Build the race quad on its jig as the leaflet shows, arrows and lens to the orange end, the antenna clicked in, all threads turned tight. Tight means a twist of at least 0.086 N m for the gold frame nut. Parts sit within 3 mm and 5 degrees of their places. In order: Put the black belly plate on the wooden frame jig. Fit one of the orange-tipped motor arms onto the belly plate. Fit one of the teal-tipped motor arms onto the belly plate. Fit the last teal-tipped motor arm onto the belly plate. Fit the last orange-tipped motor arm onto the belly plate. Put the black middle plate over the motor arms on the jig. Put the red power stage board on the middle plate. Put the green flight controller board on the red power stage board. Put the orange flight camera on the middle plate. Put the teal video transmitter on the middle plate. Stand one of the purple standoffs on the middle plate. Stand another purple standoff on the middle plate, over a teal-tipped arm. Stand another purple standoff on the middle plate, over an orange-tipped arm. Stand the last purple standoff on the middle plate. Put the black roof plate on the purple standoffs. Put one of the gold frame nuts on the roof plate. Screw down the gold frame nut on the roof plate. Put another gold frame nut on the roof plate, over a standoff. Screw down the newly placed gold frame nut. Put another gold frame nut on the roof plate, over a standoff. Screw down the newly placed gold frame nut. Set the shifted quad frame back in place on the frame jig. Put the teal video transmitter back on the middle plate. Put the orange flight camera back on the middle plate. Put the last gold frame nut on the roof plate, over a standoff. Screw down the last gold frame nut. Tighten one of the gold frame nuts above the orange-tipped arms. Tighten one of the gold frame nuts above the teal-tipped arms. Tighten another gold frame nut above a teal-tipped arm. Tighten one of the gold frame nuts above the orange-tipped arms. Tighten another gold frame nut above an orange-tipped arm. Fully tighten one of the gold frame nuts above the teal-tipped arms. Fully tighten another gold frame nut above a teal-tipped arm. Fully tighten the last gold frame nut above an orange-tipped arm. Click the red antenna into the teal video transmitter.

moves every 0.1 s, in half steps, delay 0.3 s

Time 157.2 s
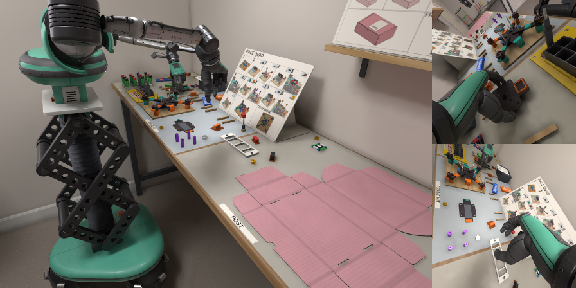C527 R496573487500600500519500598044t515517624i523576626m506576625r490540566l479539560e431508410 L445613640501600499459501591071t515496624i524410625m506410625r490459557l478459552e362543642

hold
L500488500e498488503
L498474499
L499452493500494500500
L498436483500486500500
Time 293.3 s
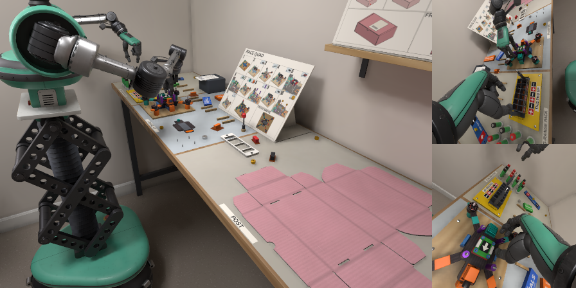C527 R444602589500600498452502588042t515518625i524575626m507576626r490540562l479540556e446559488 L392574635500600500407500537021t515478625i515428626m506457574r490460566l478461560e291528624

Rr500501502l500500501
Rr500501501
Rl501500501
hold
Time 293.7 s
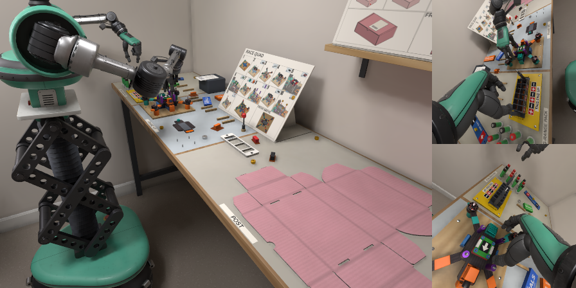C527 R444602589500600498452502588070t515504625i524589626m507589626r490540566l478540559e446559488 L392574635500600500407500537021t515478625i515428626m506457574r490460566l478461560e291528624

R500496500l501499501
R500486500
R500468500
R501446498500502500500
R504438484500510500500
R516450454500530500500
R526470428500548500500
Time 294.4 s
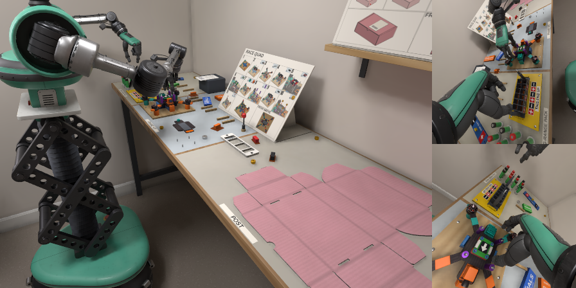C527 R444598589500600498452502588070t515504625i524589626m507589626r490540566l479539560e447558489 L392574635500600500407500537021t515478625i515428626m506457574r490460566l478461560e291528624

R530490416502558501500
R529502413502560501500
R529506413500560500500
R530504416500560500500
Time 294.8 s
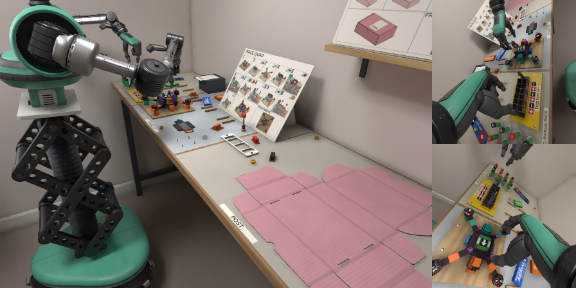C527 R447588581500600498471502596070t515504625i524589626m507589626r490540566l479539560e451556478 L392574635500600500407500537021t515478625i515428626m506457574r490460566l478461560e291528624

R530504416500560500500e491490413
R529506413498560499500
R530506412498560499500
R529506413500560500500
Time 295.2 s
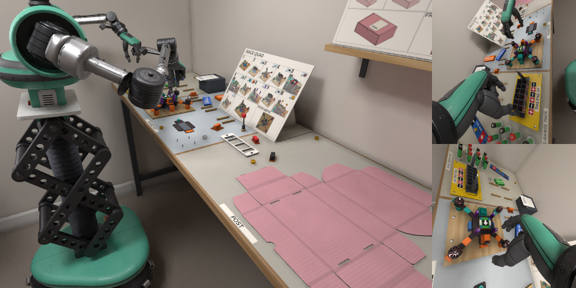C527 R453589562499600500515500599070t515504625i524589626m507589626r490540566l479539560e450558456 L392574635500600500407500537021t515478625i515428626m506457574r490460566l478461560e291528624

R531506414500560500500
R530516416497560501500
R528536420497556501500
R524556436498546499500
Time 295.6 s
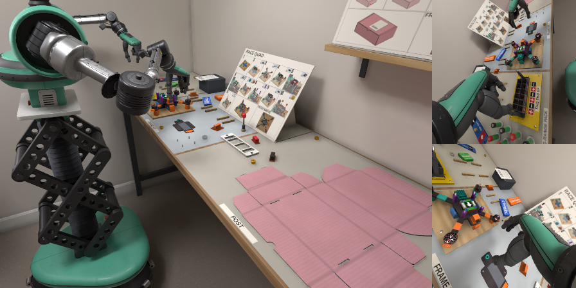C527 R460590544500600501556499583070t515504625i524589626m507589626r490540566l479539560e447555439 L392574635500600500407500537021t515478625i515428626m506457574r490460566l478461560e291528624

R515568460498528499500
R507568483498512499500
R502550496
R500528500
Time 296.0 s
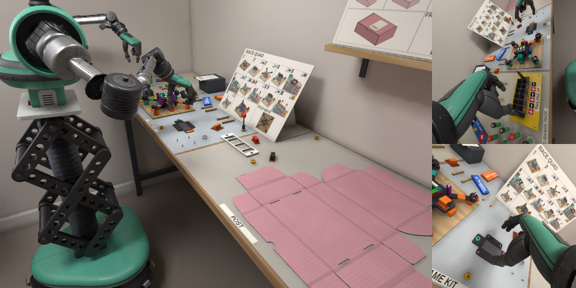C527 R465597527500600501584499554070t515504625i524589626m507589626r490540566l479539560e441554428 L392574635500600500407500537021t515478625i515428626m506457574r490460566l478461560e291528624

hold
hold
R500500500
hold
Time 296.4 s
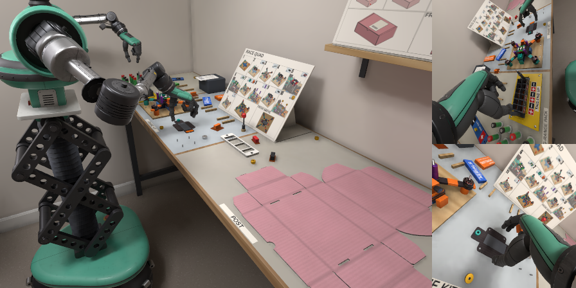C527 R466608525501600500587500549070t515504625i524589626m507589626r490540566l479539560e439557427 L393574635500600500407500537021t515478625i515428626m506457574r490460566l478461560e291528624

R499504502
R498510504
R500520504501500503500
R501528503
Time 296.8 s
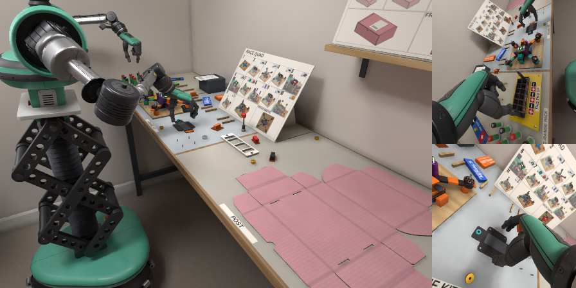C527 R466608525501600500587499550070t515504625i524589626m507589626r490540566l479539560e439557427 L392574635500600500407500537021t515478625i515428626m506457574r490460566l478461560e291528624

R499530502500500500500
R499526502e501504503
R500518500
R501508498
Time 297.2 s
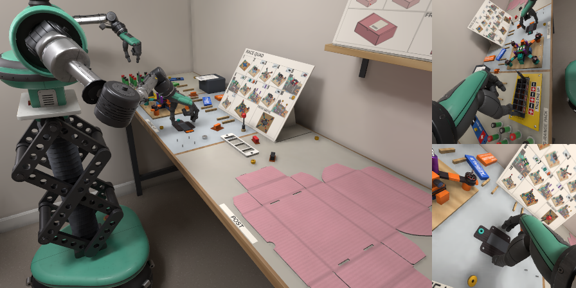C527 R466613526499600500587500550070t515504625i524589626m507589626r490540566l479539560e438559428 L392574635500600500407500537021t515478625i515428626m506457574r490460566l478461560e291528624

Rt500499500i500502500
Rt500504500i500499500m500498500r500500499l500500499
Rt500507500i500497500m500496500r500500497l500500498
Rt500509500m500495500l500500497
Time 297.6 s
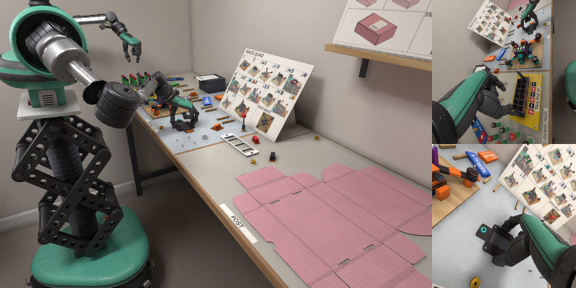C527 R466616526500600500587499550070t515504625i524589626m507589625r490540566l479539560e439559428 L392574635500600500407500537021t515478625i515428626m506457574r490460566l478461560e291528624

Rt500507500r500500497
Rt500507500i500497500m500495500r500500497l500501498
Ri500496500l500501498
Rt500507500m500495500r500501498
Rt501508500i500495500m500494500r500501498l500501498
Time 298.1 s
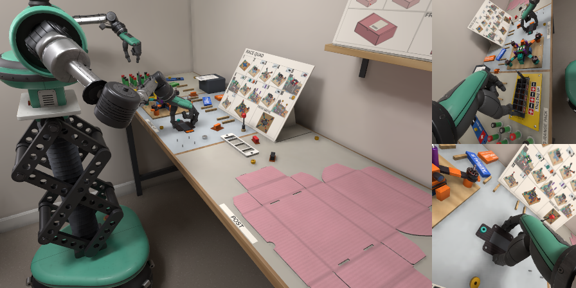C527 R466616526500600500587500550065t515507625i524588626m507587625r490540563l479539557e438559428 L392574635500600500407500537021t515478625i515428626m506457574r490460566l478461560e291528624

Rt501508500i500495500r500501498
Rt501509499m500493499r500501498l500501498
R498504499
R498502499i499497500r500501498l500501498
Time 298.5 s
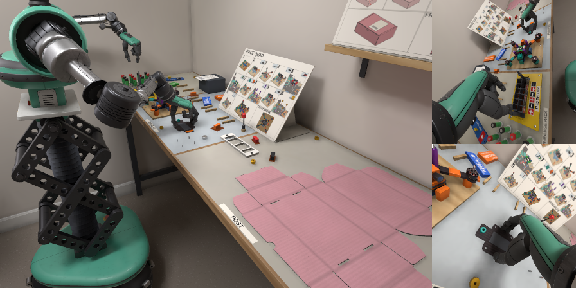C527 R466615526500600500587500550059t515511625i524584626m507585625r490541560l478540554e439559428 L392574635500600500407500537021t515478625i515428626m506457574r490460566l478461560e291528624

hold
R498500499
R498498499r499501498
R500496500
R500492500
R500488500
R500488500
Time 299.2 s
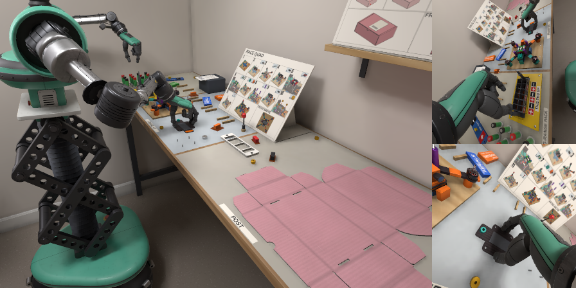C527 R466615526500600500587500550058t515511624i523583626m507585626r490543557l478542552e438559428 L392574635500600500407500537021t515478625i515428626m506457574r490460566l478461560e291528624

R500490500
hold
R500496500
hold
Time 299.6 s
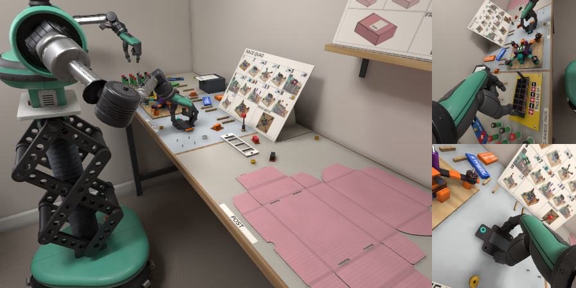C527 R466613526500600500587500550058t515511624i523583626m507585625r489543556l478542551e439559428 L392574635500600500407500537021t515478625i515428626m506457574r490460566l478461560e291528624

hold
R500490500
R500476500
R497454505
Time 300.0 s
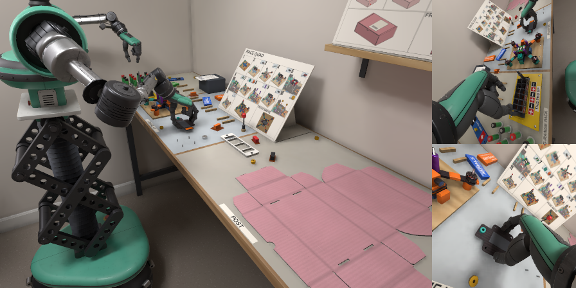C527 R466613526500600500587500550058t515511624i523583626m507585625r489543556l478542551e439559428 L392574635500600500407500537021t515478625i515428626m506457574r490460566l478461560e291528624

R492438514
R480432541
R466434570
R455448594e535526608
